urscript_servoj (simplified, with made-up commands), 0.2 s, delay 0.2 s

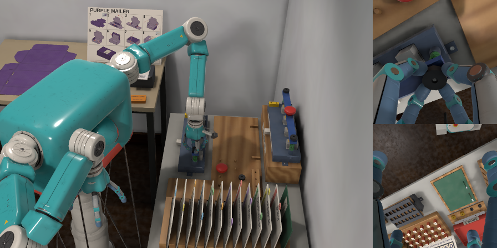R joints 68 63 -26 136 -65 115 -128, 281 -248 402, 0 0 -100, 79 62 0, 126, tips 0 -73 123, 72 0 123, 0 72 123, -72 0 123. L joints 84 85 -124 131 66 -47 -162, 280 380 113, 0 1 -100, 64 -77 -1, 23, tips 0 20 123, 21 0 124, 0 -16 123, -16 0 122. Torso joints 555. Base. Camera 896 -935 1388, -35 70 -62, 89 45 1
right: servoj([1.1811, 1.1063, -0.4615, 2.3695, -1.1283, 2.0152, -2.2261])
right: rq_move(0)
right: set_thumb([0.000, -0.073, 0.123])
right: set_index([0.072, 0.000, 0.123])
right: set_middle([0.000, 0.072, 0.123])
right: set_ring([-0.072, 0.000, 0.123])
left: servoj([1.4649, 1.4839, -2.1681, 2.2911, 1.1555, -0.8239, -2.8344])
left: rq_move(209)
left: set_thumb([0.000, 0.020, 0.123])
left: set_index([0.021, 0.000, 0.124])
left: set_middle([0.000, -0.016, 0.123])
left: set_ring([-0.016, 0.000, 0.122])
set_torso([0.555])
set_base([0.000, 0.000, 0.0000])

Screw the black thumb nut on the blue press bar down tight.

right: servoj([1.1808, 1.1064, -0.4615, 2.3688, -1.1287, 2.0155, -2.2270])
left: servoj([1.4664, 1.4795, -2.1671, 2.2834, 1.1614, -0.8209, -2.8459])
left: rq_move(184)
left: set_thumb([0.000, 0.024, 0.123])
left: set_index([0.026, 0.000, 0.124])
left: set_middle([0.000, -0.025, 0.123])
left: set_ring([-0.024, 0.000, 0.123])
set_base([0.000, 0.000, 0.0001])
